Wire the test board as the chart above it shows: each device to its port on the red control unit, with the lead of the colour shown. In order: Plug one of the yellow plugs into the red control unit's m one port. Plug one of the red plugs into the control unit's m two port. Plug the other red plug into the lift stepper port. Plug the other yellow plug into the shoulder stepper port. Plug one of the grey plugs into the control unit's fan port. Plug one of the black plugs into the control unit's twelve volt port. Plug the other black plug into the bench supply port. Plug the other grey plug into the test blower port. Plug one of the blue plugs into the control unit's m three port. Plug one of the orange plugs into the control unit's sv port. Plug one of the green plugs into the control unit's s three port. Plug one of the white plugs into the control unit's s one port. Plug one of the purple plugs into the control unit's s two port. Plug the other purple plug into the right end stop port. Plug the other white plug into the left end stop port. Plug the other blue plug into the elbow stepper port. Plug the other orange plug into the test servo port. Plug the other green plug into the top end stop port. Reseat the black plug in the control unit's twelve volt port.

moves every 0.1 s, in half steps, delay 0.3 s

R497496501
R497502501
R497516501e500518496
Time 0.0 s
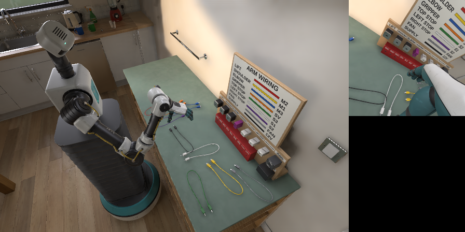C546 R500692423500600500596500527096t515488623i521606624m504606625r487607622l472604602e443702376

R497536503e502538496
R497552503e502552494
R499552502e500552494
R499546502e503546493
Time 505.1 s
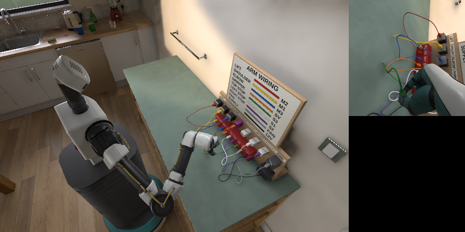C546 R546726393540591490496512599000t518536624i516557625m506545563r490543556l478542551e479708324

R579484566519466480500
R574492557515474485500
R562502544509484489500t501528487i506472486
R544506529505492493500
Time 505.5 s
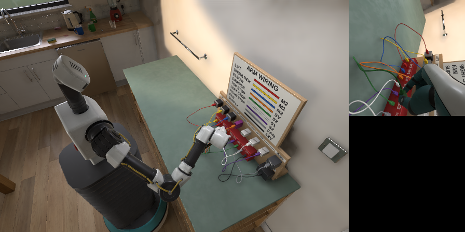C546 R562722408551584517467500595000t518536624i516558625m506545563r490543556l478542551e487711344

R526504515
R510500507
Rt500521491i504478490
R498498499499500497500t499513496i502486495m500500499
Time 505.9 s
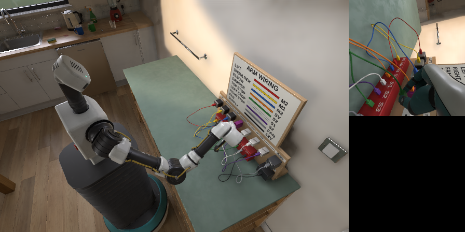C546 R575723417553580528457496590000t517536624i516558625m506545563r490543556l478542551e492708357

Rt499512496i502487495
R496496500
Rt502514495
hold
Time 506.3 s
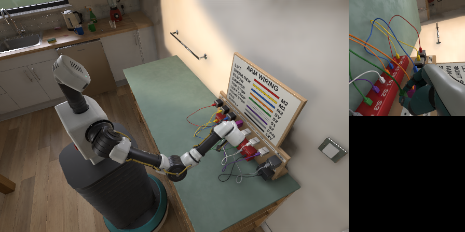C546 R576723417554579528457497590001t515535624i516558625m506545562r490543556l478542551e492708358

hold
hold
hold
R496496498
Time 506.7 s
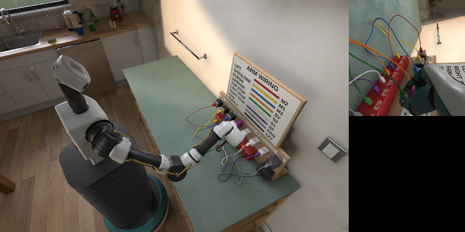C546 R576723417554579528457497590001t515535624i516558625m506545562r490543556l478542551e492708358

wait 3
R502496494
R509496489500502500500
R518498484502502501500
R521498481502502501500
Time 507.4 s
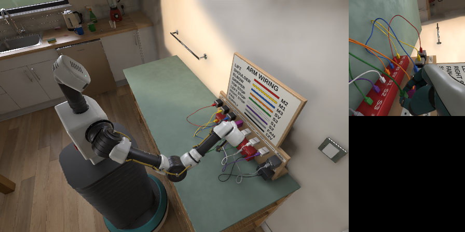C546 R576723416554579528457497590001t515535624i516558625m506545562r490543556l478542551e492708357

R519498486
R512498497
R507496503
R505494504
